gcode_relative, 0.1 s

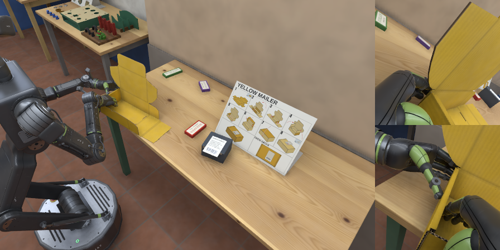R 404 101 832, -2 32 -95, 97 23 6, 96, tips 15 -8 124, 18 105 124, 4 101 126, -13 102 122, -28 99 105. L 505 135 875, -12 -98 -16, -99 12 -2, 93, tips 15 6 124, 21 -102 126, 4 -102 125, -12 -103 121, -27 -101 104. Base. Camera -10 -1101 1808, 48 54 -69, 75 -66 0

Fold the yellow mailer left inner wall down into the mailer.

T1 M100 (index) 2.6 0.7 -0.4
T2 G91 G1 X0.0 Y0.0 Z0.0 A0.0 B0.0 C0.0 S78.2
T2 M100 (thumb) 1.3 -0.8 0.3
